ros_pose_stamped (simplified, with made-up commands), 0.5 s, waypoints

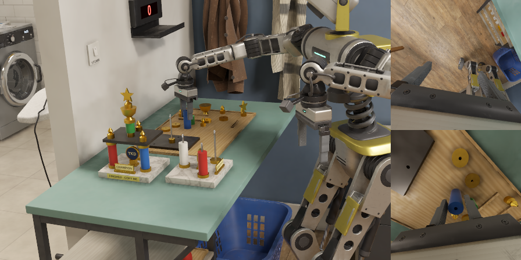R 419 -551 61, 0 0 -100, 27 -96 0, 40. L 308 351 229, 0 0 -100, 0 -100 0, 110. Base. Camera 937 1616 793, -23 -91 -34, -96 26 -5
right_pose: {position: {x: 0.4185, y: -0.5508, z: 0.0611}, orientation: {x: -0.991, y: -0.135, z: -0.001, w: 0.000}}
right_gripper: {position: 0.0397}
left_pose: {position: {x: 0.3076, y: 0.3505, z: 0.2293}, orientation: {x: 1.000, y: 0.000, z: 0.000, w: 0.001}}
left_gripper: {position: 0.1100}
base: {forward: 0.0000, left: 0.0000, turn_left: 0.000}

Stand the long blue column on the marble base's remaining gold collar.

right_pose: {position: {x: 0.4191, y: -0.5476, z: 0.0901}, orientation: {x: -0.991, y: -0.135, z: -0.001, w: 0.000}}
right_gripper: {position: 0.0000}
base: {forward: -0.0001, left: 0.0000, turn_left: 0.000}
